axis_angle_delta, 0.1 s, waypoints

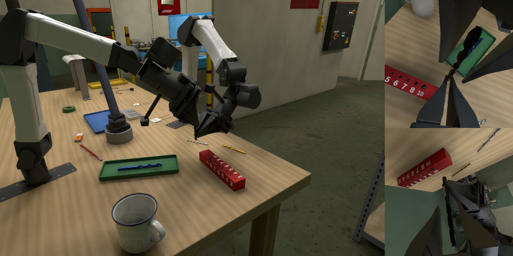R 339 70 965, 44 65 -62, -79 61 7, 34. L 339 84 921, -9 -72 -69, -100 7 6, 7. Camera 789 -381 1230, -65 64 -41, 71 70 -3

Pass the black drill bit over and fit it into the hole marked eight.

right position: 0.0 0.0 0.0; rotation: -1.00 -0.07 -0.04 0.5; gripper: 0.0
left position: 0.0 0.0 0.0; rotation: 0.40 -0.90 -0.17 0.1; gripper: 0.0
